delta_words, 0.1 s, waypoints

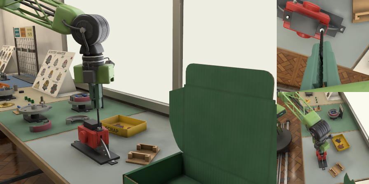R -133 239 851, 2 100 3, 96 -1 -27, 4. Base. Camera 395, 0 21 98, 100 2 0

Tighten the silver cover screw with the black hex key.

R right 4 ccw 29 close 4 B500500500
